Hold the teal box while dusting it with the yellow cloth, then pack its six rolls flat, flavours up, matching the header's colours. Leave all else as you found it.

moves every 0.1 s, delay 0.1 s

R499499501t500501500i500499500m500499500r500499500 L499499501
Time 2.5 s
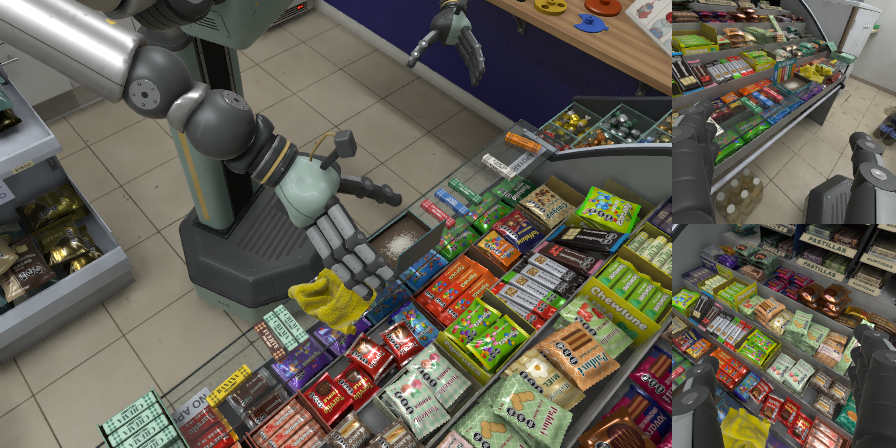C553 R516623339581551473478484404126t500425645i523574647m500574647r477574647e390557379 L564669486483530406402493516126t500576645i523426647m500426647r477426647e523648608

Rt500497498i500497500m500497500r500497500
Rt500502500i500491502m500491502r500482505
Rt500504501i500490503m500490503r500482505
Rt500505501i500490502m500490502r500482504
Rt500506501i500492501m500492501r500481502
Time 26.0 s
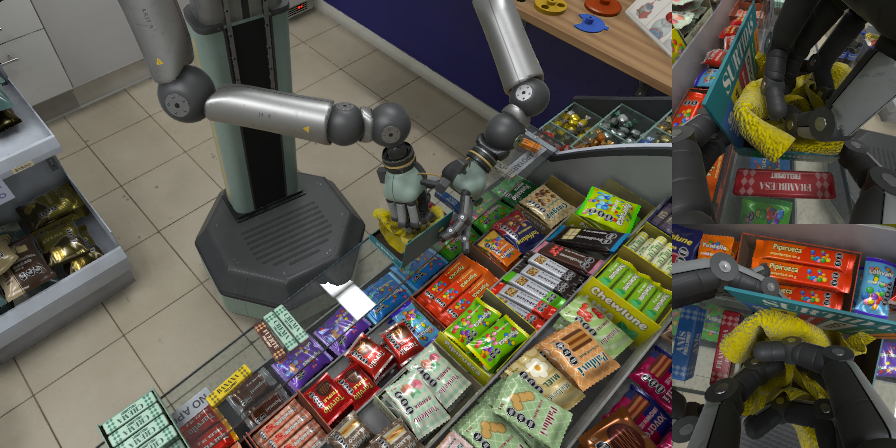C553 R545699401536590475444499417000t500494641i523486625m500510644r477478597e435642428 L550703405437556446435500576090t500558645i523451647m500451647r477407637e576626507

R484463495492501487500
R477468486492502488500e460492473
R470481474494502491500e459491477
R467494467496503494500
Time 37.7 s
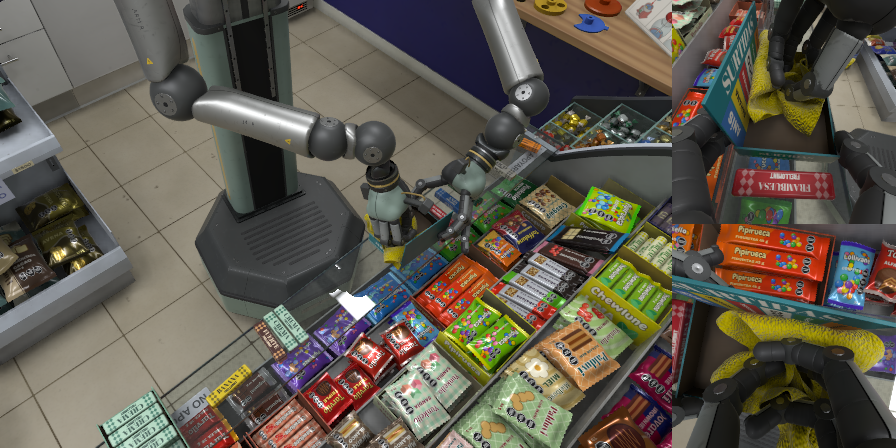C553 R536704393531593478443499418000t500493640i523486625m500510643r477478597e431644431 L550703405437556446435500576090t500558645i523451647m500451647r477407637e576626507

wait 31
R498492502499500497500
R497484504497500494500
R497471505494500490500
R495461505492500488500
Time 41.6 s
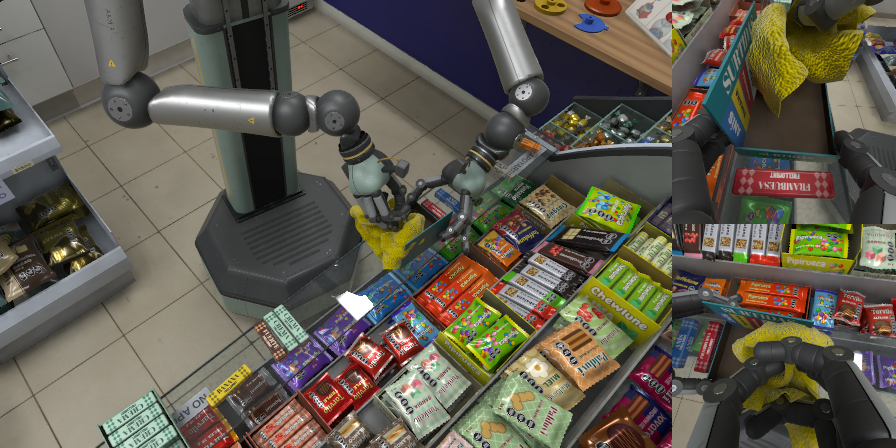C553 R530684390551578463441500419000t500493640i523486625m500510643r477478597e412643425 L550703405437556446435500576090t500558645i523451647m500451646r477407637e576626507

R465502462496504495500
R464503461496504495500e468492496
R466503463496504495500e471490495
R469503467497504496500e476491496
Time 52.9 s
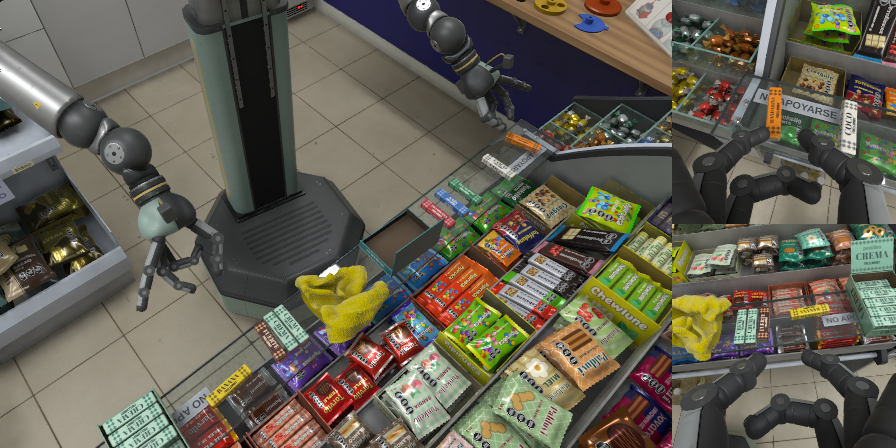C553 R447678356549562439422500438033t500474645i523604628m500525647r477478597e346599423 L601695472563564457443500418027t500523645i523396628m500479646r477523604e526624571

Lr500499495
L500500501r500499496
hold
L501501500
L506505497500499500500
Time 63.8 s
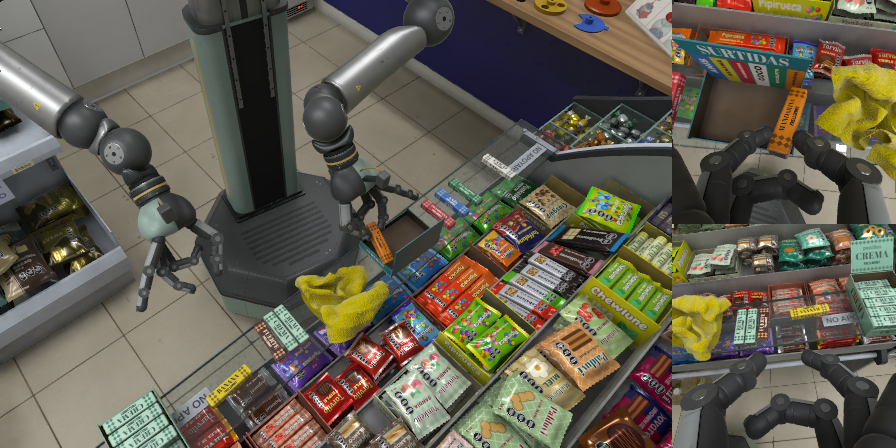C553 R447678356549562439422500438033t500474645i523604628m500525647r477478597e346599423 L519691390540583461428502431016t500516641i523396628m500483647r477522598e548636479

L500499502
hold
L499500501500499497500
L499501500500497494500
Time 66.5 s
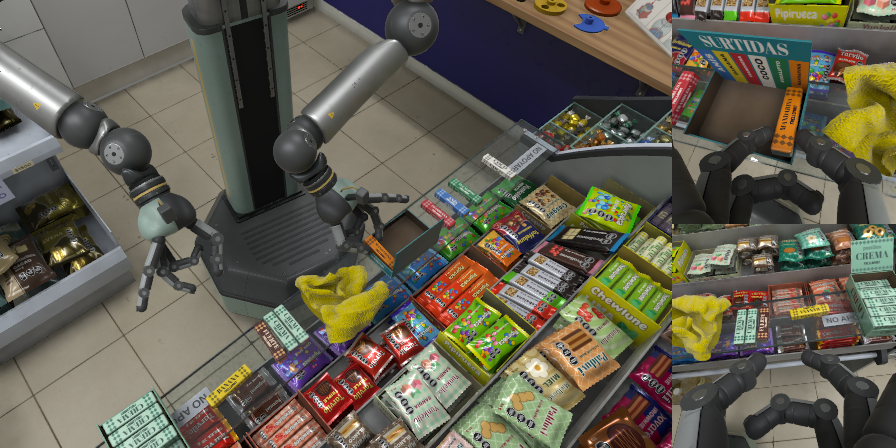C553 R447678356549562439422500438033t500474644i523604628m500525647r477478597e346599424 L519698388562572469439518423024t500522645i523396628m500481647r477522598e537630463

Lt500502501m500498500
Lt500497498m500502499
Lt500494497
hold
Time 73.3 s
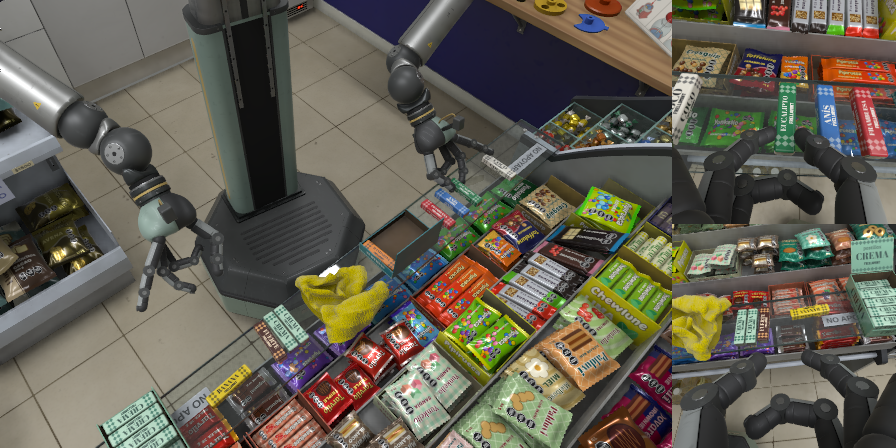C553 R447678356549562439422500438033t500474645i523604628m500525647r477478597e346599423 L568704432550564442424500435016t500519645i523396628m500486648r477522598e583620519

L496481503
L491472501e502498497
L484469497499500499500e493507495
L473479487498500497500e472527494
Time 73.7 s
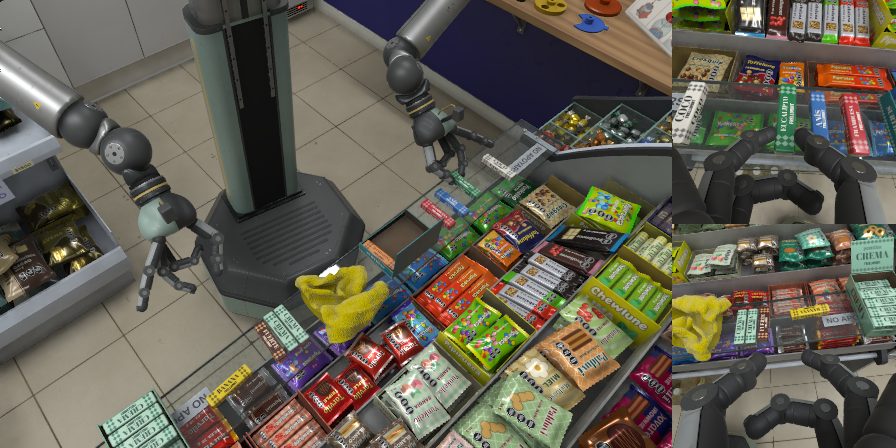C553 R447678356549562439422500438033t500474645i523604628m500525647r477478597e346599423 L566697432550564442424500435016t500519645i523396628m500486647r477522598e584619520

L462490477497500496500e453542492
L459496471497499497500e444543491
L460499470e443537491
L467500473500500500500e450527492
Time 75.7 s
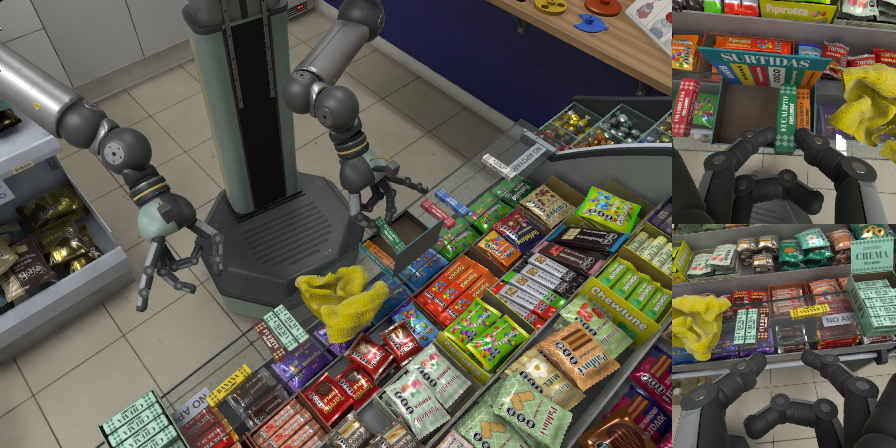C553 R447678356549562439422500438033t500474645i523604628m500525647r477478597e346599423 L523690394537583457425500434016t500519645i523396628m500486647r477522598e516646496

L503507497499499498500
L503509498500499498500
L501510499
L500509500
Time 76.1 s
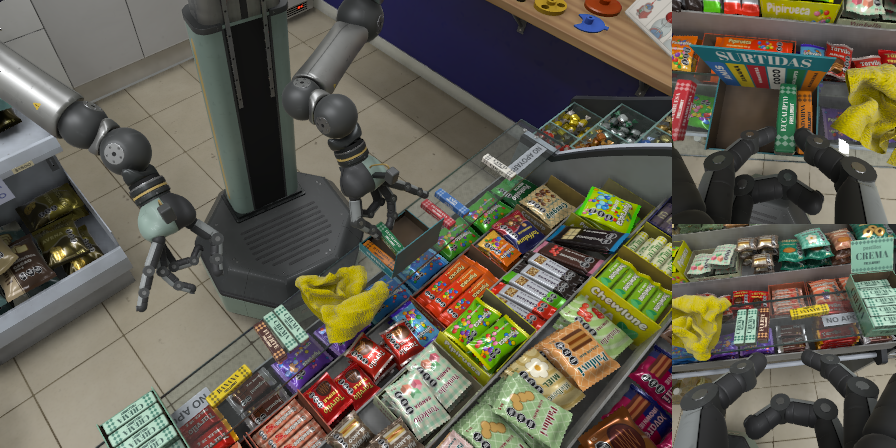C553 R447678356549562439422500438033t500474645i523604628m500525647r477478597e346599423 L524693392539582458425501434016t500519645i523396628m500486647r477522598e515646496

L500508501
L499506499
L498504498
L498502497
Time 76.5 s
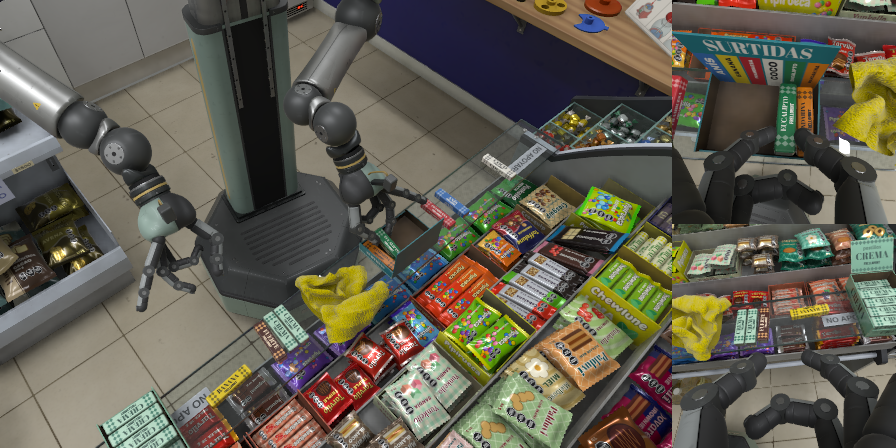C553 R447678356549562439422500438033t500474644i523604628m500525647r477478597e346599423 L524697392539582458425501434016t500519645i523396628m500486647r477522598e514646497

L498501496
hold
hold
hold
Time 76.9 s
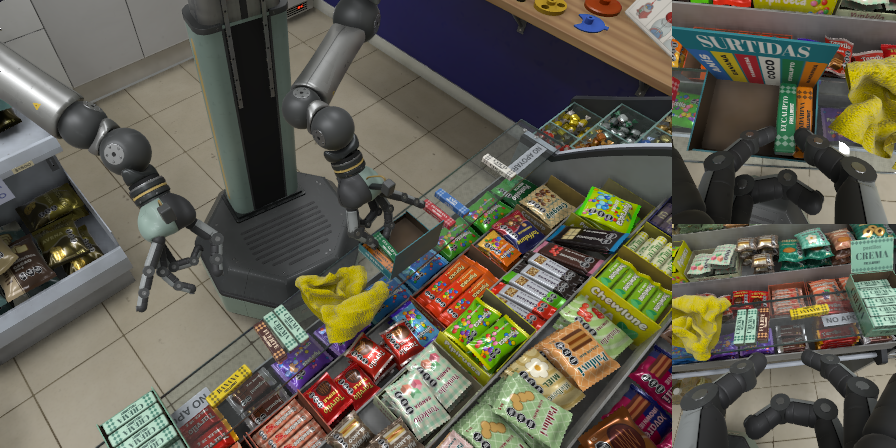C553 R447679356549562439422500438033t500474645i523604628m500525647r477478597e346599423 L523698390539582458425501434016t500519645i523396628m500486647r477522598e513646495

hold
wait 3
Lt500508500m500492500
Lt500513499m500491500
Lt500516499m500491499
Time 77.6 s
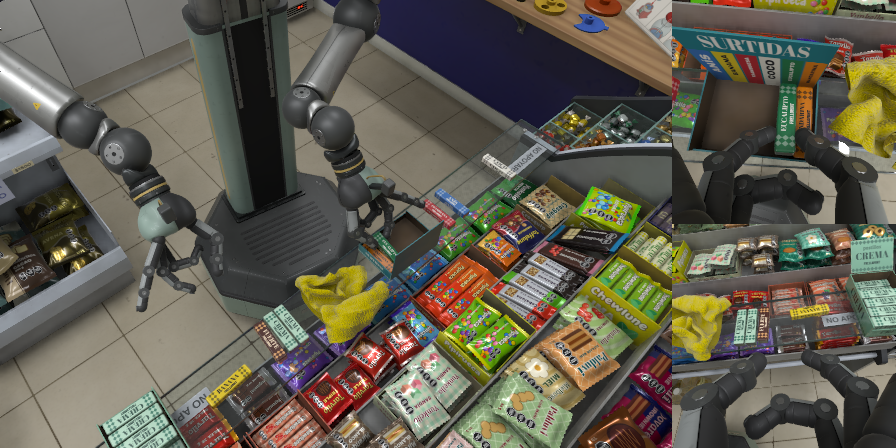C553 R447678356549562439422500438033t500474644i523604628m500525647r477478597e346599423 L523698390539582458425501434020t500521645i523396628m500484647r477522598e513646495

Lt500507500m500494500
Lt500498500m500499500
Lt500492500m500502500
hold
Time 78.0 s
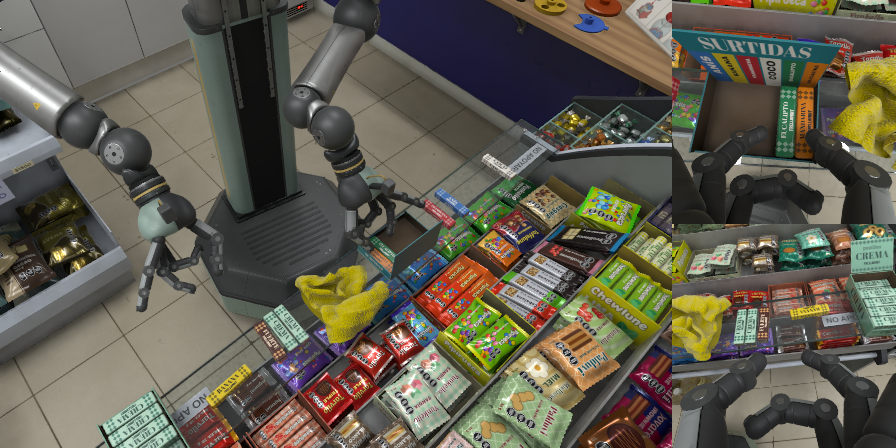C553 R447678356549562439422500438033t500474645i523604628m500525647r477478597e346599423 L523698390539582458425501434035t500529645i523396628m500477647r477522598e513646495

hold
hold
hold
L500492503
L501485506499500499500
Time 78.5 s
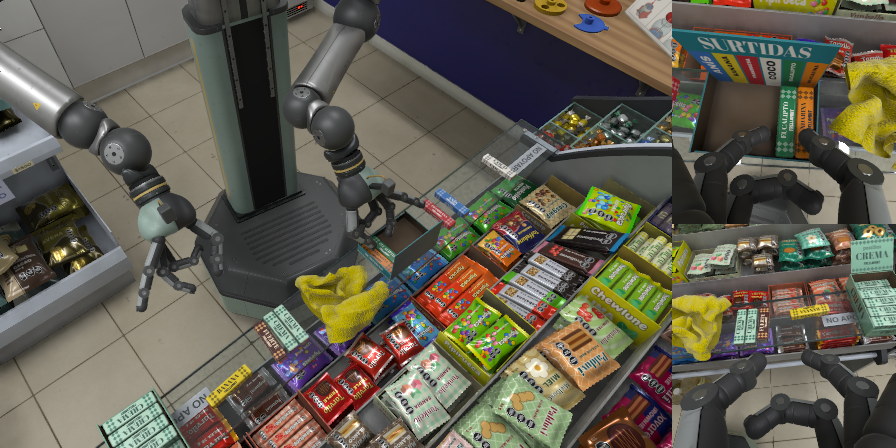C553 R447678356549562439422500438033t500474644i523604628m500525647r477478597e346599423 L523698390539582458425501434027t500524645i523396628m500479647r477522598e513646495

L507484513498500498500e510502509
L514486522497500498500e509504522
L523491532495500496500e507505539
L528497537493500495500
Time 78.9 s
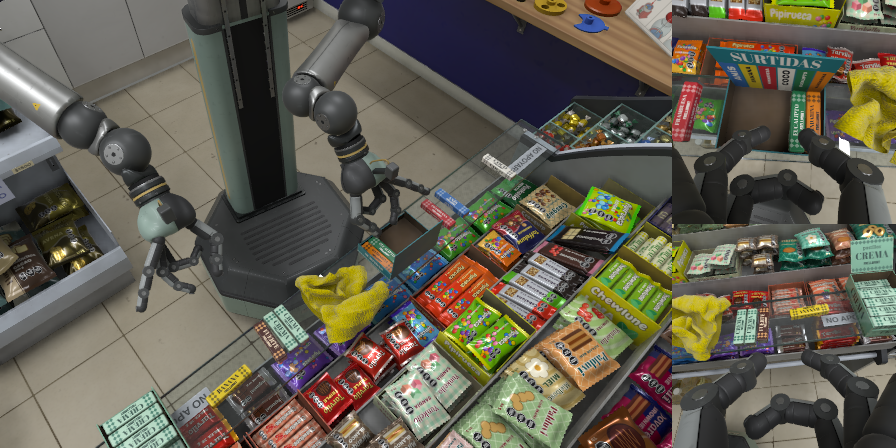C553 R447679356549562439422500438033t500474645i523604628m500525647r477478597e346599423 L526692395540580455425501434027t500523645i523396628m500479647r477522598e516647500

L530499539493501494500
L531499539493501494500
L530500538493501495500e532491550
L530502537493500495500e533487547
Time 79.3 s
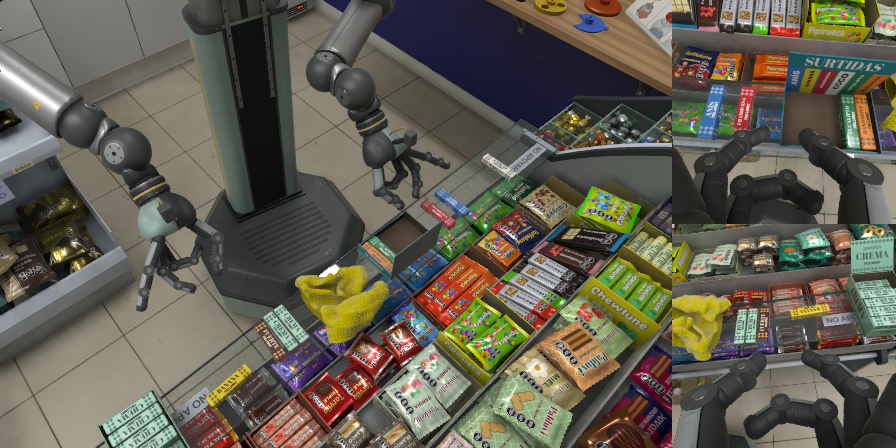C553 R447678356549562439422500438033t500474645i523604628m500525647r477478597e346599423 L539691412546571447425500434027t500523645i523396628m500479647r477522598e525647523

L528505534495500496500e529485540
L525509530497500498500e526485533
L519510522498500499500
L512508514
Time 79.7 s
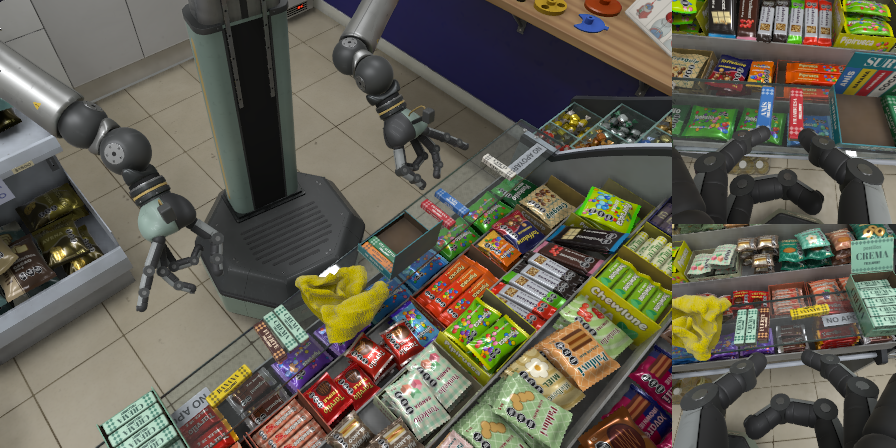C553 R447678356549562439422500438033t500474645i523604628m500525647r477478597e346599423 L551693426550565442425500434027t500523645i523396628m500479647r477522598e538641540

L506504507
hold
hold
hold
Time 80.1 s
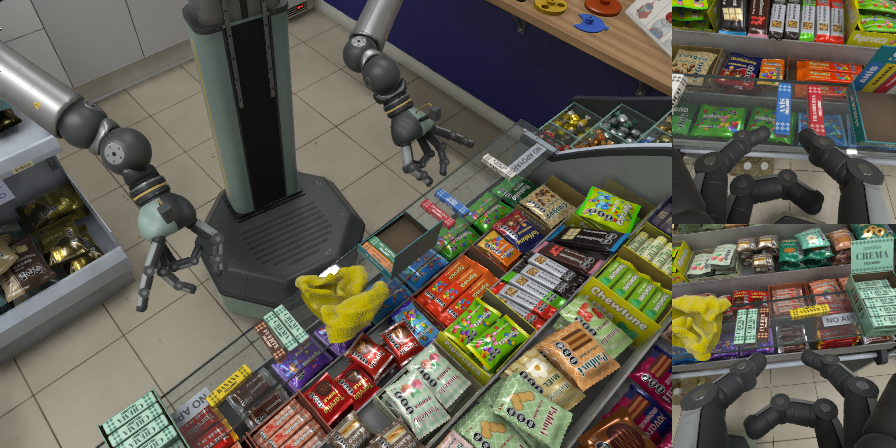C553 R447678356549562439422500438033t500474645i523604628m500525647r477478597e346599423 L555696429550564442425499434027t500523645i523396628m500479647r477522598e542639544

L506505496
L512511491
L512513490501500500500
L509513492
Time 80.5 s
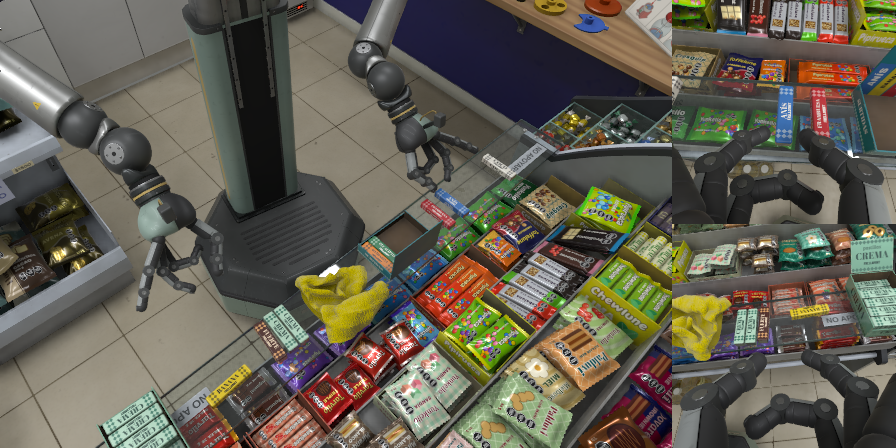C553 R447678356549562439422500438033t500474645i523604628m500525647r477478597e346599423 L558699427551564442425500434027t500523645i523396628m500479647r477522598e542639542

L505512495
L503510498
L501506501
hold
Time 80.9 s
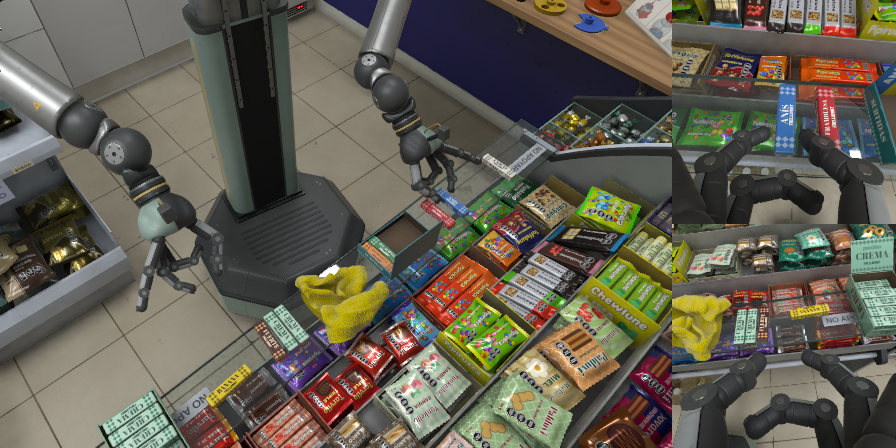C553 R447678356549562439422500438033t500474645i523604628m500525647r477478597e346599423 L560704425551565443425500434027t500523645i523396628m500479647r477522598e542640539

hold
hold
Lt500495500m500508499
hold
Lm500507500
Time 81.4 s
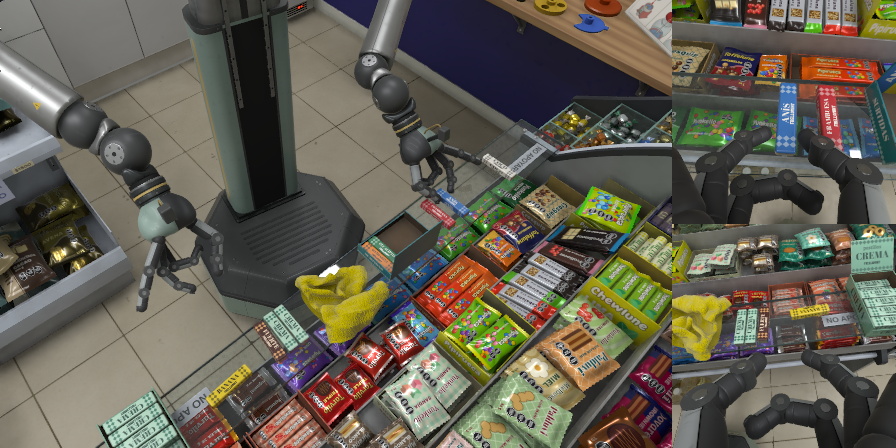C553 R447679356549562439422500438033t500474645i523604628m500525647r477478597e346599423 L560704425550565443425500434022t500522645i523396628m500482647r477522598e542640539

L500499501t500497500m500504500
Lt500495500m500506500
Lt500493500m500508499
Lt500492499m500510498
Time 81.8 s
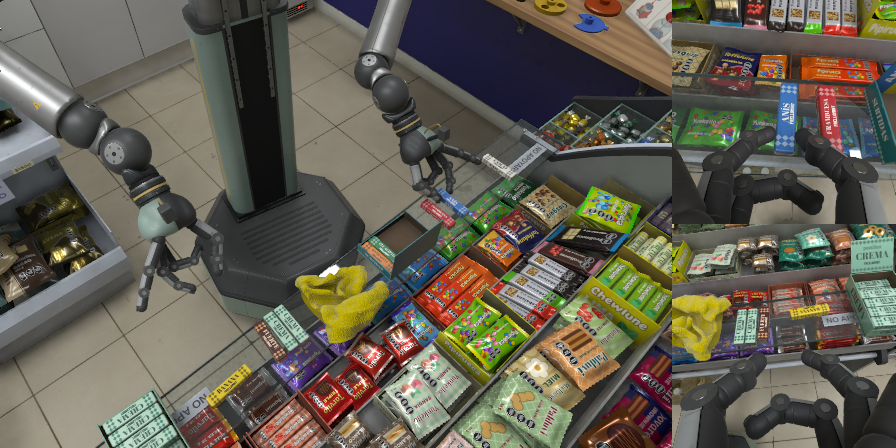C553 R447678356549562439422500438033t500474645i523604628m500525647r477478597e346599423 L560704425550565443425500434017t500520645i523396628m500485648r477522598e542640539

Lt500491498m500511496
Lt500491497m500513495
Lt500490496m500512495
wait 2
L499492502
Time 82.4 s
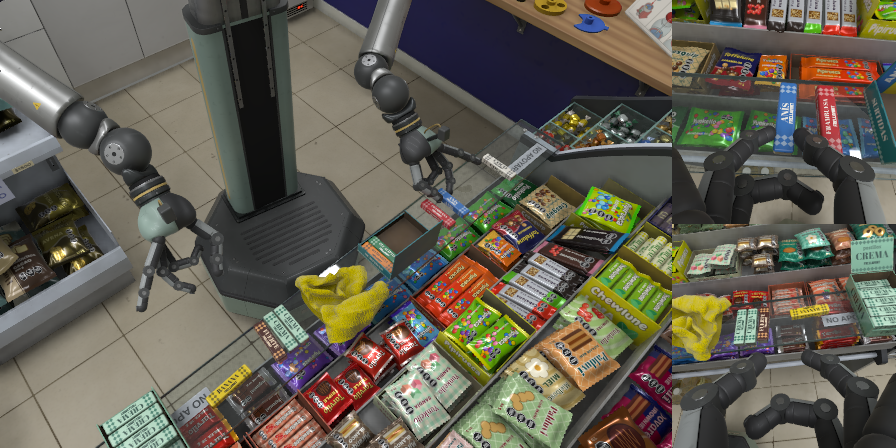C553 R447678356549562439422500438033t500474645i523604628m500525647r477478597e346599423 L560704425550565443425500434016t500518646i523396628m500485648r477522598e542640539

L498483503e503498503
L494474502499500499500e501499502
L487470499498500498500e493502499
L475478491497499497500e479509489
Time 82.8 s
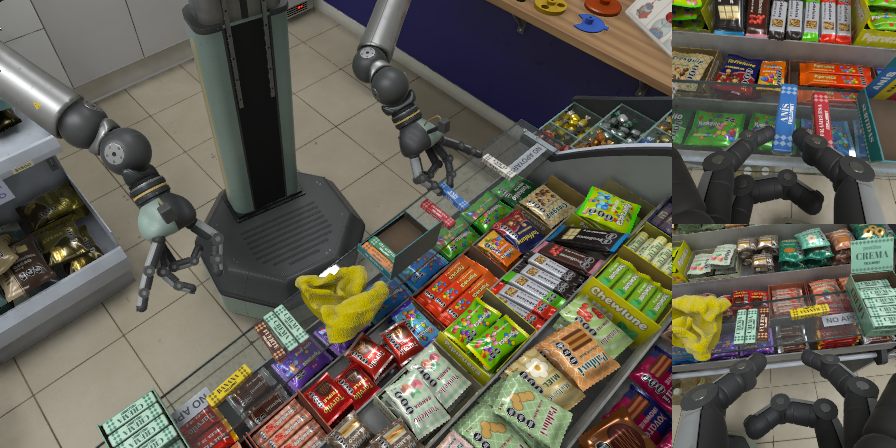C553 R447678356549562439422500438033t500474645i523604628m500525647r477478597e346599423 L559697425551564442425500434016t500517645i523396628m500484648r477522598e543640540

L466489483496499496500e469513479
L469495479500499499500e470513475
L476497480505499503500e476511473
L484498479508499507500
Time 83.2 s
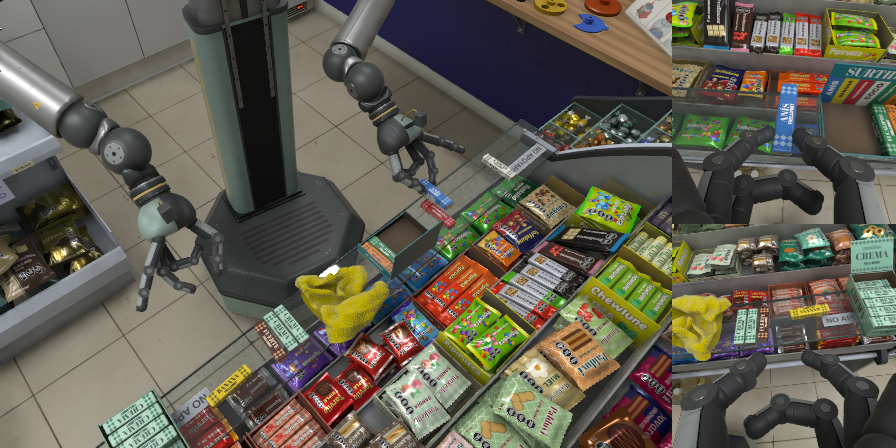C553 R447678356549562439422500438033t500474644i523604628m500525647r477478597e346599423 L546691419553561441425501434016t500517645i523396628m500484648r477522598e532644533

L488498480511499510500
L490497481512500511500
L490497482511500511500
L493498487508500508500
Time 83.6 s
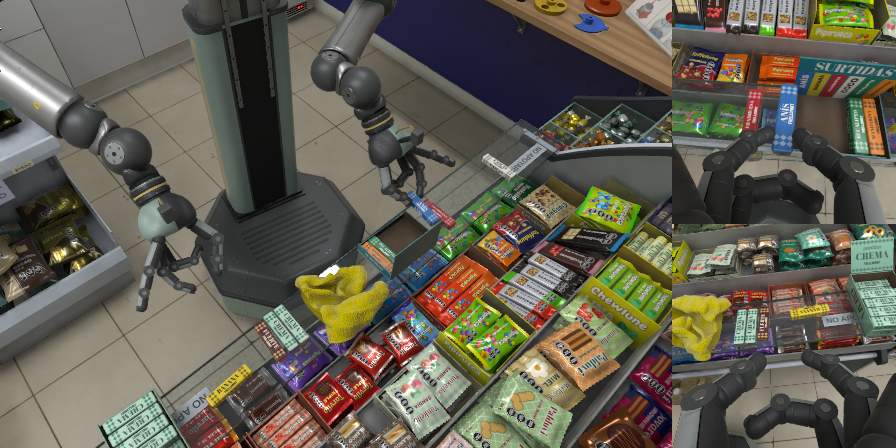C553 R447678356549562439422500438033t500474645i523604628m500525647r477478597e346599423 L540690409544575452425501433016t500517645i523396628m500484648r477522598e524647518

L496498492505500505500
L498499498503500502500
hold
L500500501
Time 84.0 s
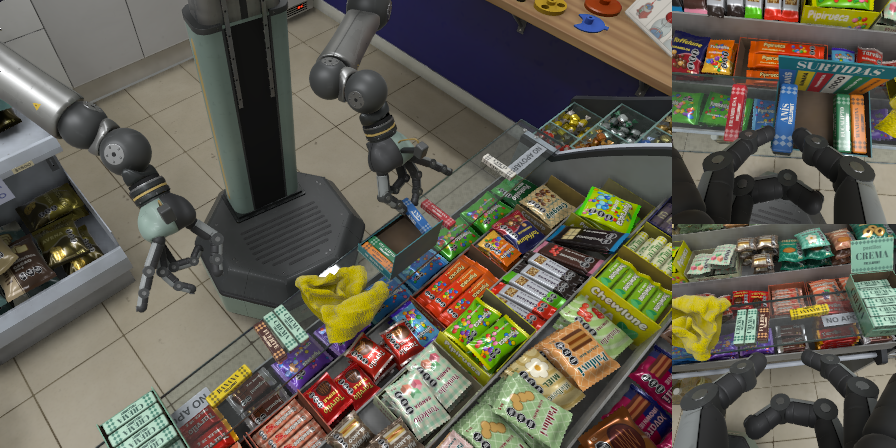C553 R447678356549562439422500438033t500474645i523604628m500525647r477478597e346599423 L537690405538583459425501433016t500517645i523396628m500484648r477522598e520648509

hold
L501500500
L502503499500499499500
L503507497501498497500
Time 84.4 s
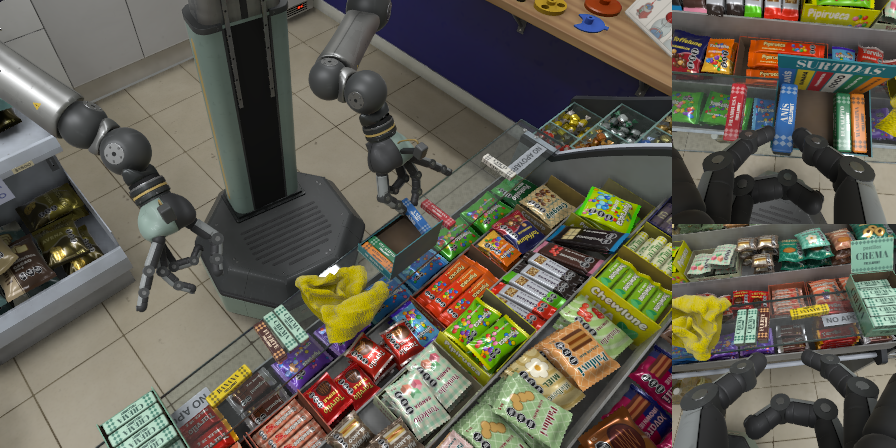C553 R447678356549562439422500438033t500474645i523604628m500525647r477478597e346599423 L537690405538583459425501434016t500517645i523396628m500484648r477522598e520648508

L503509497501498497500e489499494
L502510499e487500499
L501510501e492500503
L501509501e497500503
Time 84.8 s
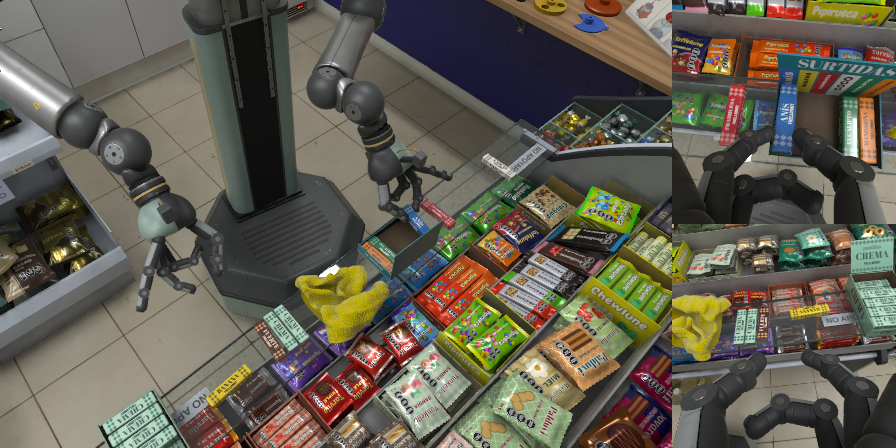C553 R447679356549562439422500438033t500474645i523604628m500525647r477478597e346599423 L538694404541582461427504432016t500517645i523396628m500484648r477522598e517647507

L503507501e500500502
L504505501e502500502
hold
hold
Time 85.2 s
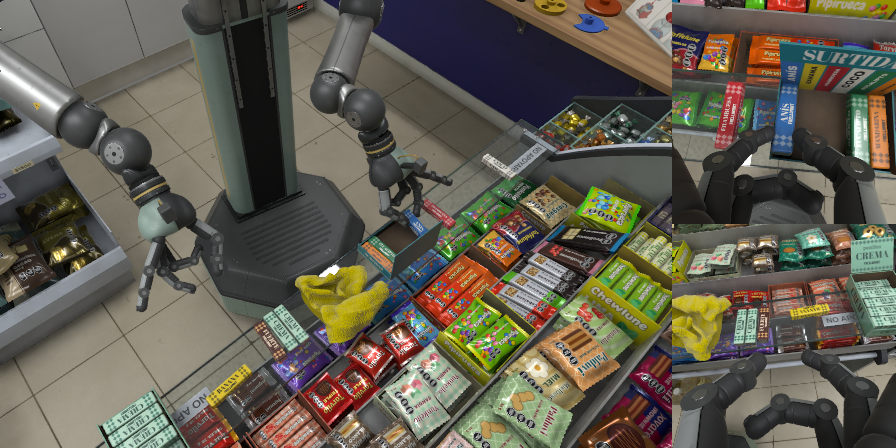C553 R447678356549562439422500438033t500474644i523604628m500525647r477478597e346599423 L539698404541582461427504432015t500517645i523396628m500484648r477522598e516647508

hold
Lt500511500m500494500
Lt500516499m500491500
Lt500515498m500490500
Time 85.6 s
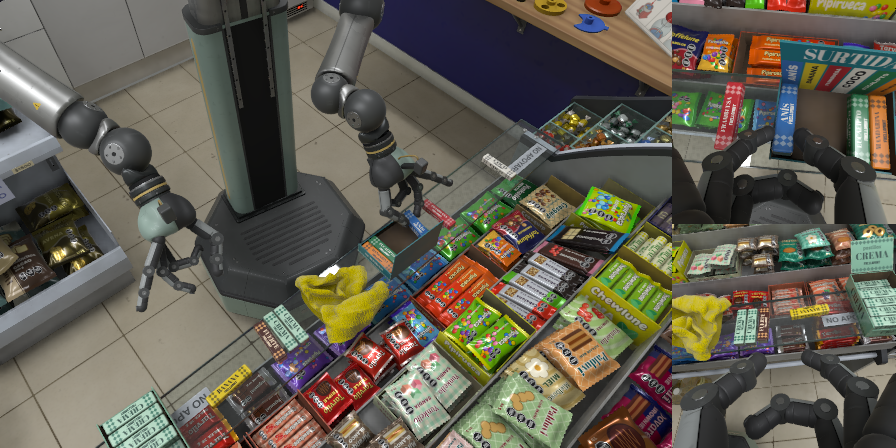C553 R447678356549562439422500438033t500474645i523604628m500525647r477478597e346599423 L539698404541582461427504432020t500520645i523396628m500483648r477522598e517647508

Lt500508499m500495500
Lt500498500m500501499
Lt500493501
Lm500503499
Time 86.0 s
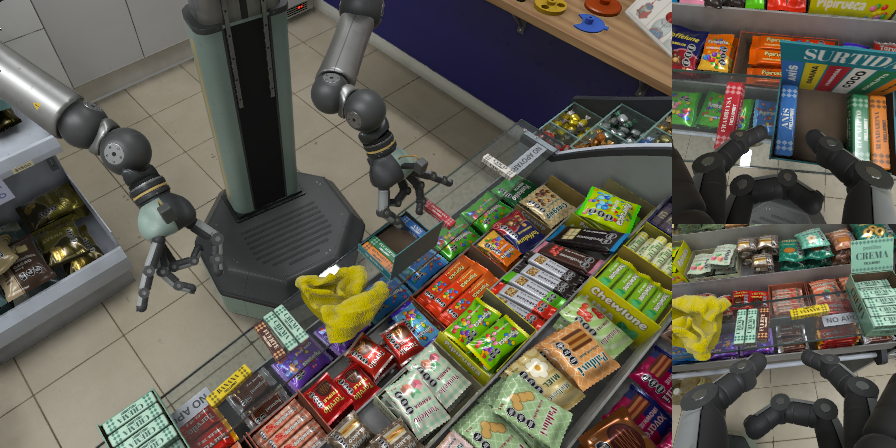C553 R447678356549562439422500438033t500474644i523604628m500525647r477478597e346599423 L539698404541582461427504432035t500529644i523396628m500477648r477522598e517647508

hold
Lt500497500
hold
hold
L501492503
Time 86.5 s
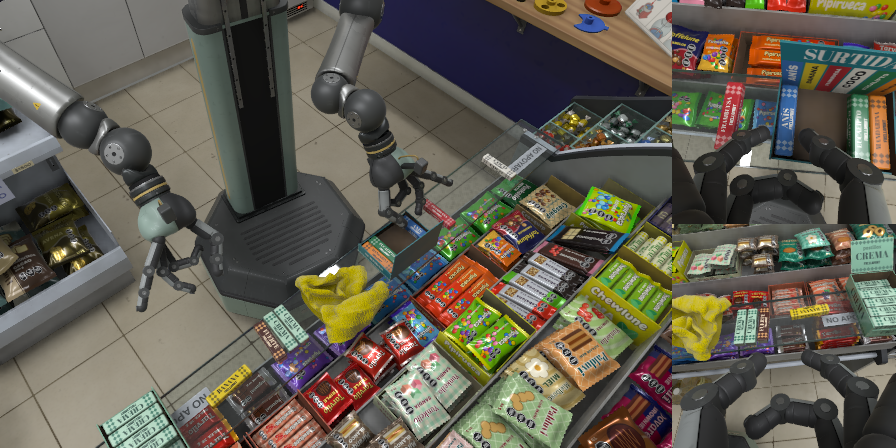C553 R447678356549562439422500438033t500474645i523604628m500525647r477478597e346599423 L539698404541582461427504432028t500524645i523396628m500478647r477522598e517647508

L502485507
L510484517498500498500
L520487527496500497500
L529492535495501497500e524497547
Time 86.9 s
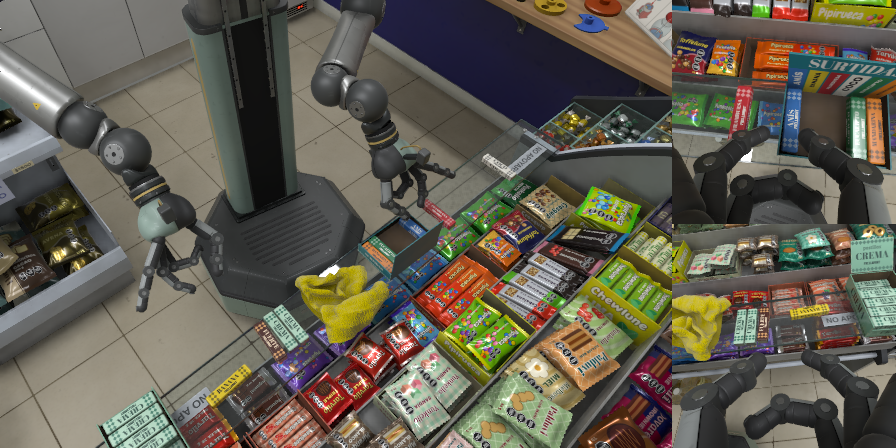C553 R447679356549562439422500438033t500474645i523604628m500525647r477478597e346599423 L541693407542581460427504432027t500523645i523396628m500479647r477522598e518648511

L534497540494501497500e529492557
L536499542494501496500
L535499541494502496500
L534499540494502496500
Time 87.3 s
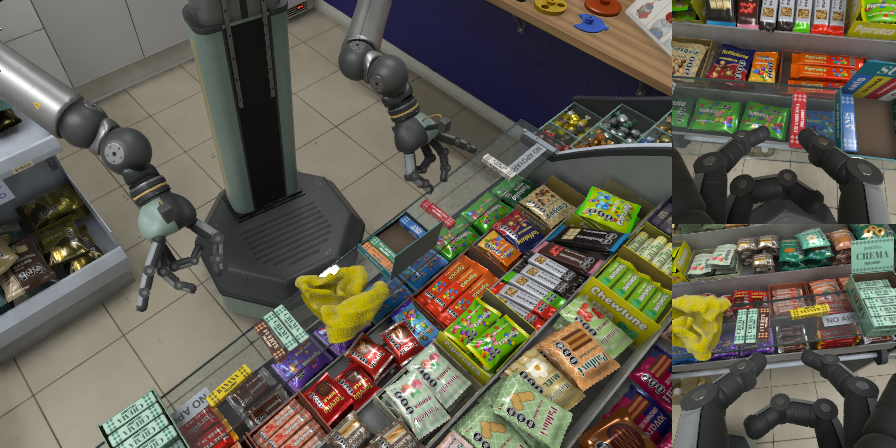C553 R447678356549562439422500438033t500474644i523604628m500525647r477478597e346599423 L555691423546576453427503432027t500523645i523396628m500479647r477522598e529644534

L534499540494501497500
L534499540493501497500e532465548
L534500540494502497500
L533504538495501497500
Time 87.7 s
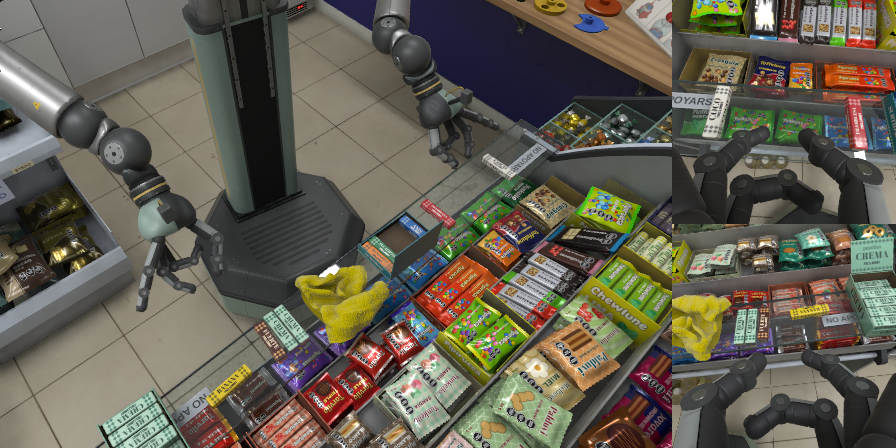C553 R447678356549562439422500438033t500474645i523604628m500525647r477478597e346599423 L571691440549569446426501433027t500523645i523396628m500479647r477522598e542632557

L530509532496501498500
L524510524
L515509515
L507505508
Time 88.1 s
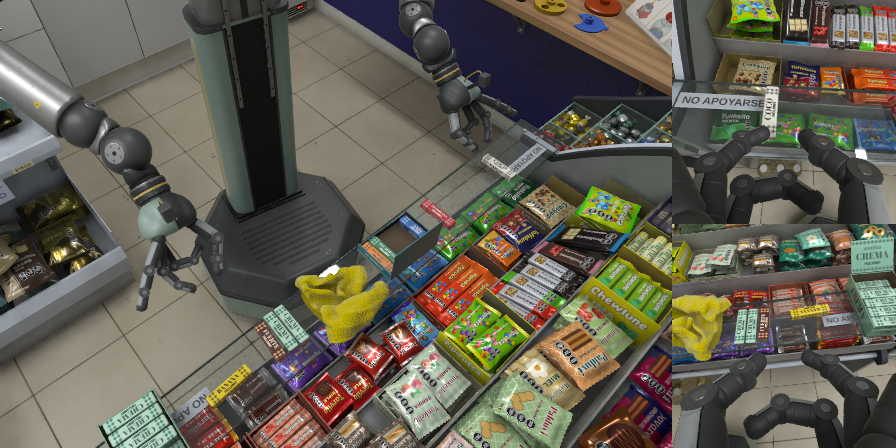C553 R447678356549562439422500438033t500474645i523604628m500525647r477478597e346599423 L584694455550564442425499434027t500523645i523396628m500479647r477522598e552619569

hold
hold
L500499500
hold
hold
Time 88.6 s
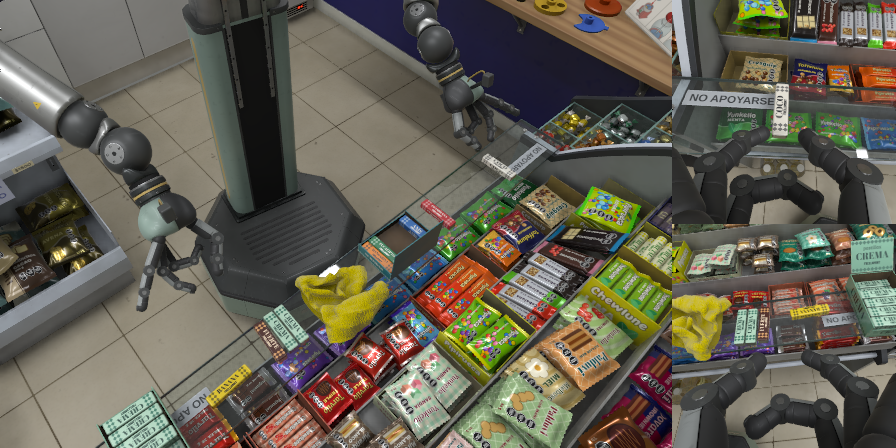C553 R447678356549562439422500438033t500474645i523604628m500525647r477478597e346599423 L586696456550564442425500434027t500523645i523396628m500479647r477522598e552617569

L500500500
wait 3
L503503498
L508507495500499499500
L510510493
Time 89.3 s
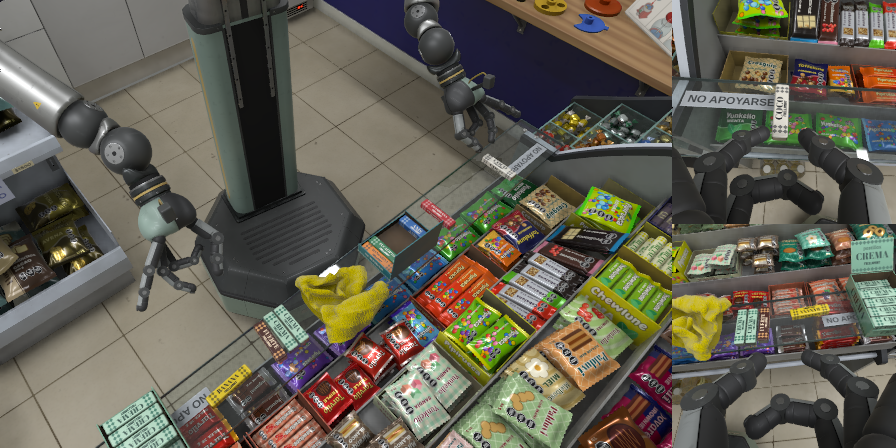C553 R447678356549562439422500438033t500474645i523604628m500525647r477478597e346599423 L586696456550564442425500434027t500523645i523396628m500479647r477522598e552618569

L510511493500499500500e503508489
L508511495
L504510498
L502509499
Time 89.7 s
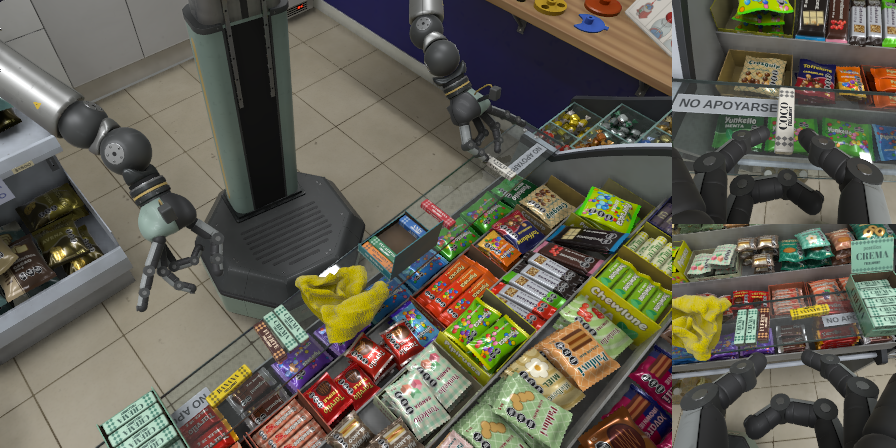C553 R447678356549562439422500438033t500474644i523604628m500525647r477478597e346599423 L591702452551564443426500433027t500523645i523396628m500479647r477522598e553622564

L501508499
L501504500
hold
hold
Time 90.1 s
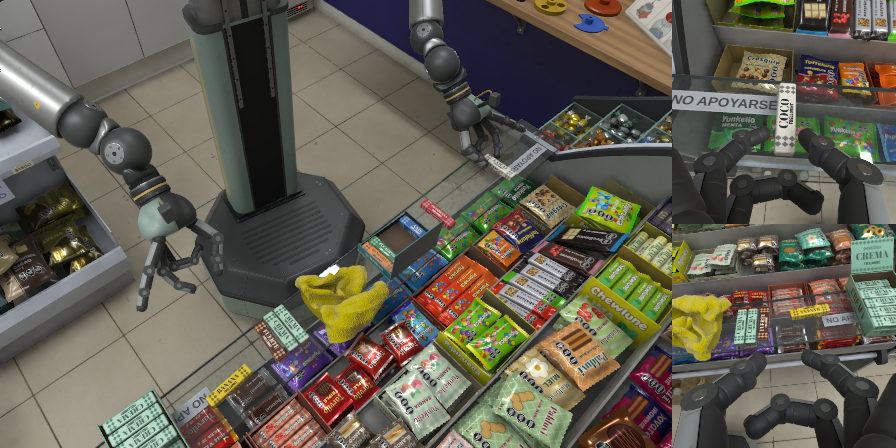C553 R447678356549562439422500438033t500474645i523604628m500525647r477478597e346599423 L591705452551564443426500433027t500523645i523396628m500479647r477522598e552624563

hold
Lt500495500m500509500
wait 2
Lt500497500m500504499
Lt500495500m500506498
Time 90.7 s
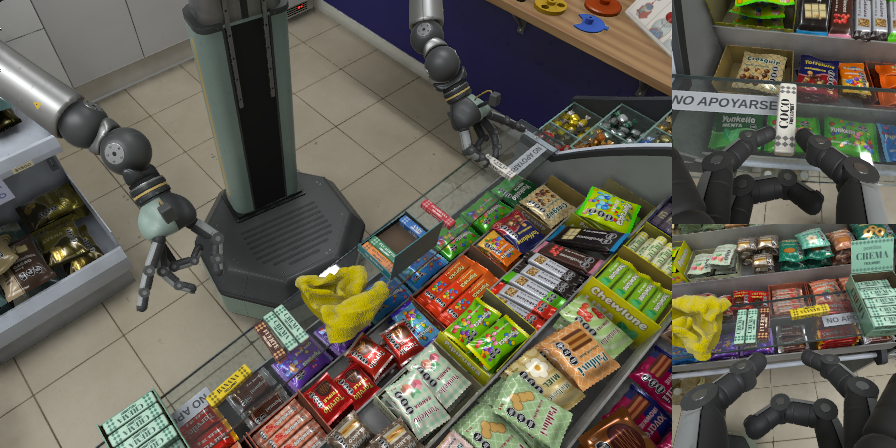C553 R447678356549562439422500438033t500474645i523604628m500525647r477478597e346599423 L591704452551564443426500433017t500520645i523396628m500485647r477522598e552623563

Lt500493499m500508497
Lt500492499m500509496
Lt500491498m500511495
Lm500513494
Lt500491497m500515494
hold
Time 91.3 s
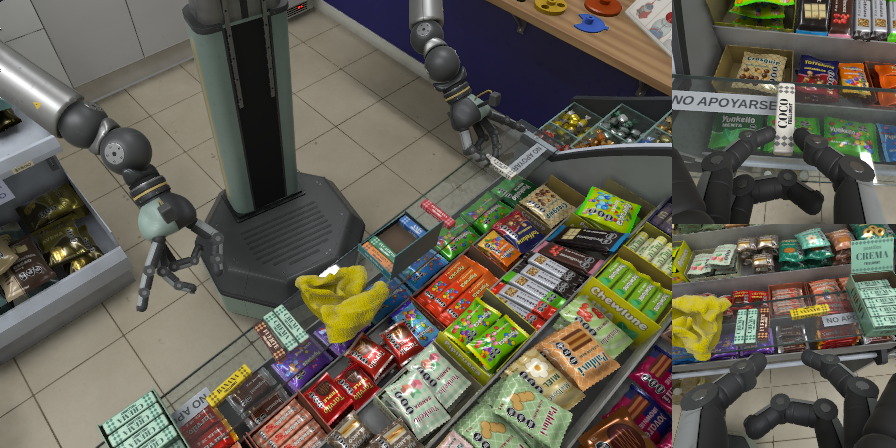C553 R447678356549562439422500438033t500474645i523604628m500525647r477478597e346599423 L591704452551564443426500433016t500518646i523396628m500485647r477522598e552623563

hold
L499491502
L497481502
L495469502e508487511
L491462501e509485511
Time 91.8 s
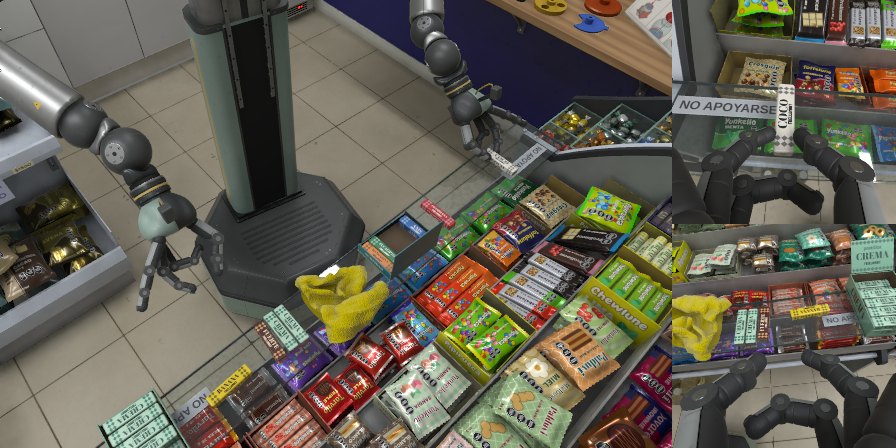C553 R447678356549562439422500438033t500474644i523604628m500525647r477478597e346599423 L590699452551564443426500433016t500518646i523396628m500485647r477522598e553622564

L481465491501500501500
L472473480503500502500
L467486473504500503500
L464495468504501504500e479533471
